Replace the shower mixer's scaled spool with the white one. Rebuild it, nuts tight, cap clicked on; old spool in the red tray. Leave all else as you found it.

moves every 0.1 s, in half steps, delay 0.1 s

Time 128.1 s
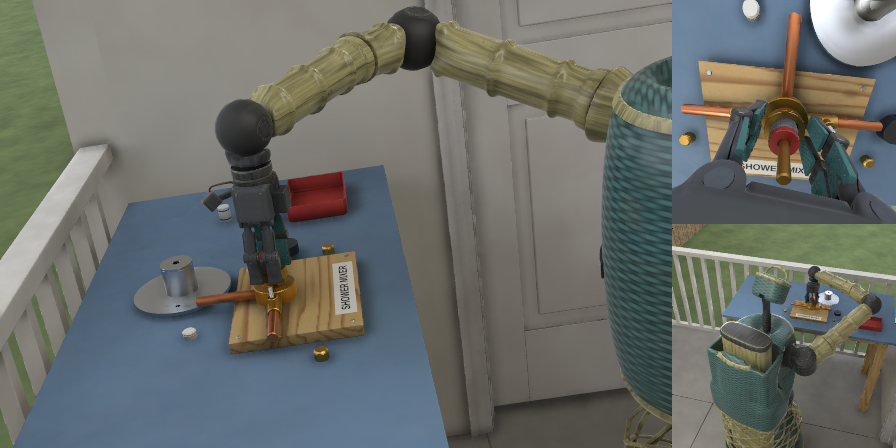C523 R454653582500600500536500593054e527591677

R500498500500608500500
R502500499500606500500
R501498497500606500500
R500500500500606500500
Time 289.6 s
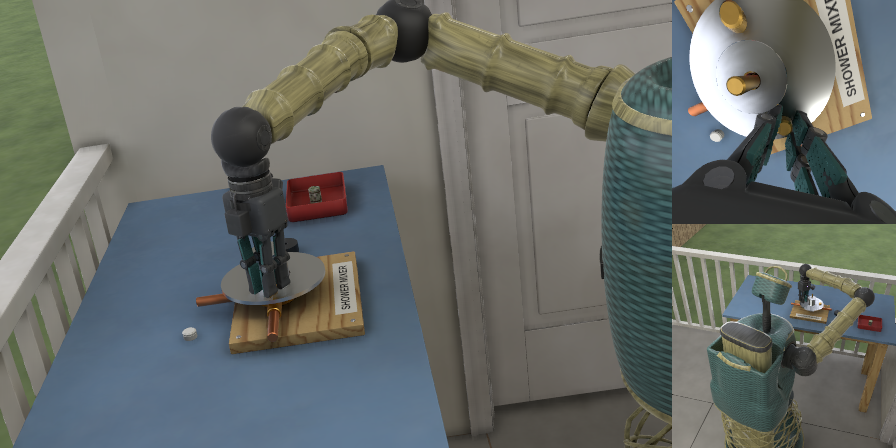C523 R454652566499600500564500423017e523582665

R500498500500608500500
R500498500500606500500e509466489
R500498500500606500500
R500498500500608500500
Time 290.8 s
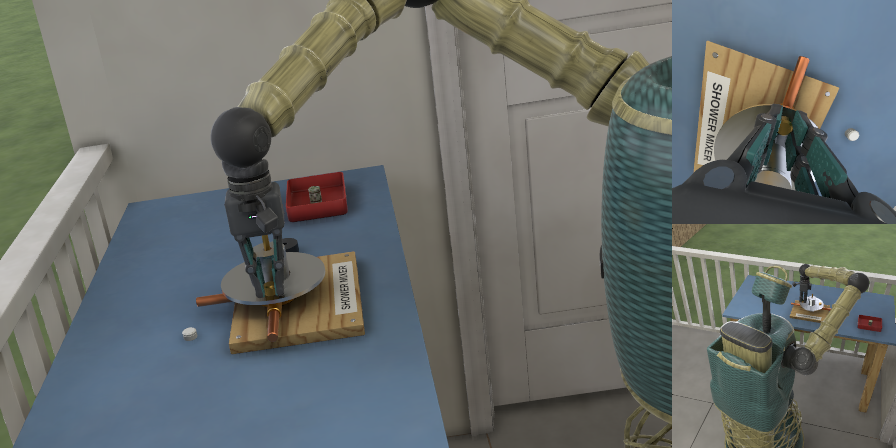C523 R454652567500600500401500515017e531556651

hold
hold
R500498500500500500510
R500498500500500500506
hold
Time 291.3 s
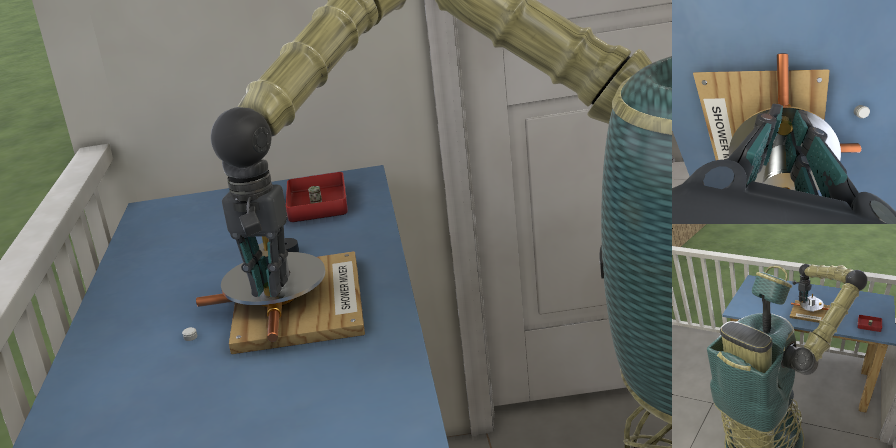C523 R454652567500600500404500529017e532555650

hold
hold
hold
R500500500500496500500
R500500500500462500500
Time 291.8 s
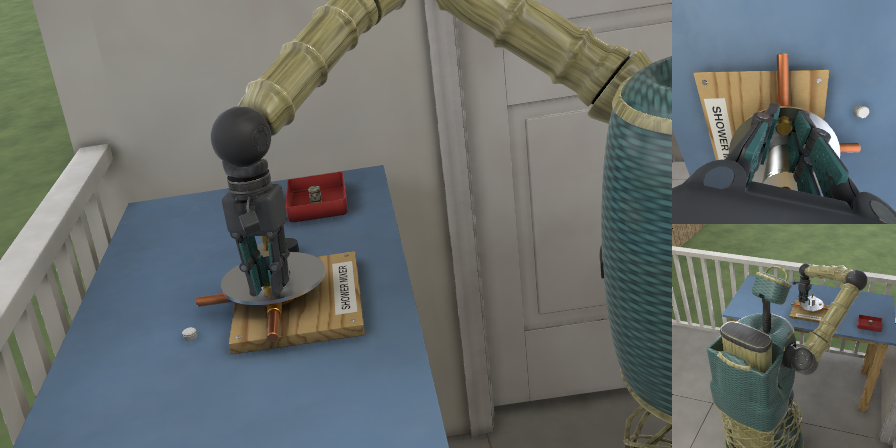C523 R454652567500600500404500529023e532555650

R500500500500418500500
R500500500500394500500
R500500500500388500500
R501500497500390500500
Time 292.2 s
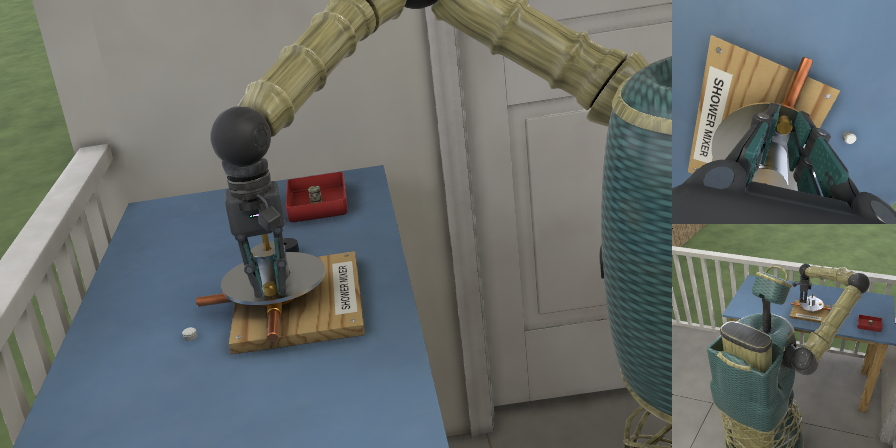C523 R454652567500600500405500469023e529563657

R499502498500392500500
R500502500500392500500
R501500502501394502500e487546523
R500500500501394502500
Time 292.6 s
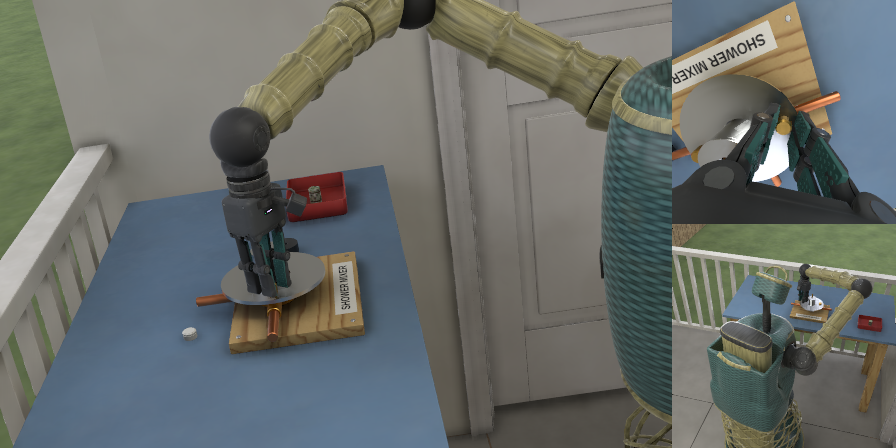C523 R454652566500600500457500410023e526573662

R500500500500392500500
R499500498500392500500
R500500500500394500500
R502500499502394499500
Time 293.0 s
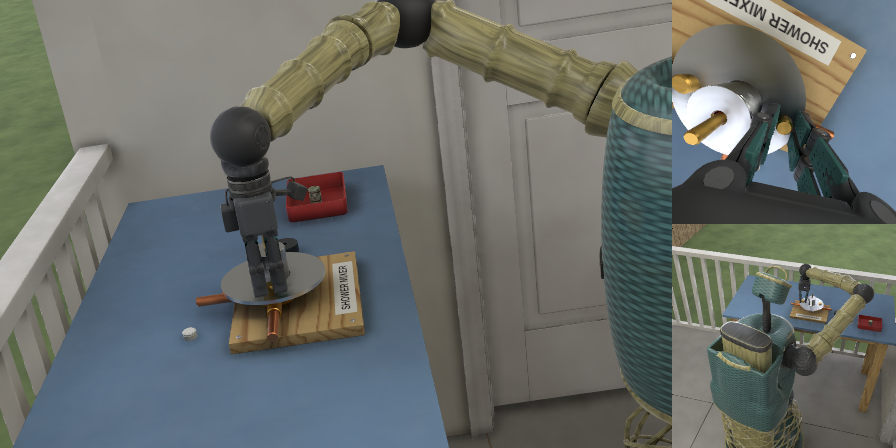C523 R454652566500600500526500403023e524579664

R500500500501394502500
R500500500500394500500e489540512
R500500500500392500500
R499502498500392500500
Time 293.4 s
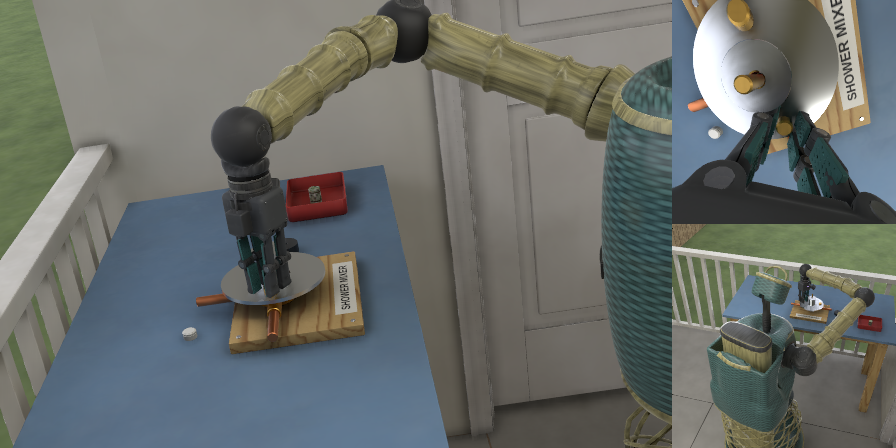C523 R454652567500600500591500459023e521589667

R501500497500394500500
R502500499502394499500
R500500500501394502500
R500502500501394502500e494530506
